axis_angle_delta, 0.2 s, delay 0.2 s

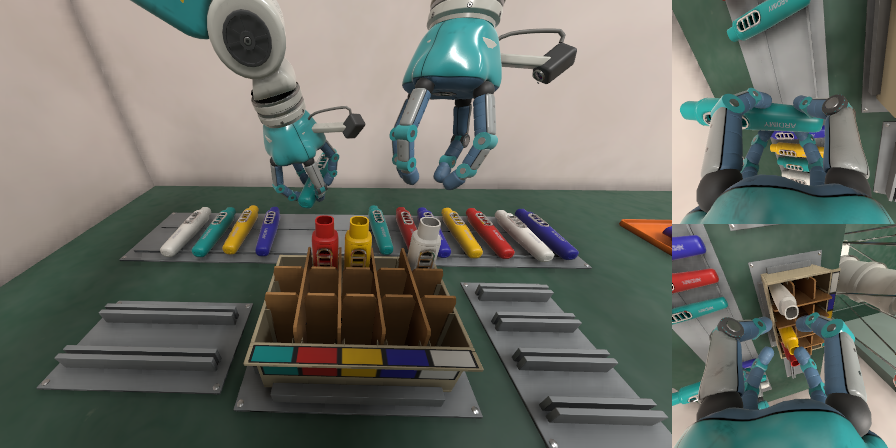R 412 -99 205, -24 10 -97, -56 80 22, 40, tips 0 -26 123, 27 0 124, 0 27 123, -27 0 123. L 530 40 131, 31 -21 -93, -85 -50 -17, 36, tips 0 23 122, 27 0 122, 0 -26 122, -24 0 122. Base. Head 0 34. Camera 165 0 303, 83 0 -56, 0 -100 0

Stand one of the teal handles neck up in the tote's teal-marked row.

right position: 6.1 2.3 5.4; rotation: 0.31 0.71 -0.64 31.1; gripper: 4.0; thumb: 0.0 0.0 0.0; index: 0.0 0.0 0.0; middle: 0.0 0.1 0.0; ring: -0.1 0.0 0.0
left position: -1.8 3.2 6.0; rotation: -0.26 -0.64 -0.72 22.0; gripper: 2.1; thumb: 0.0 -1.6 -0.7; index: -2.2 0.0 -1.0; middle: 0.0 2.2 -1.0; ring: 2.2 0.0 -1.1
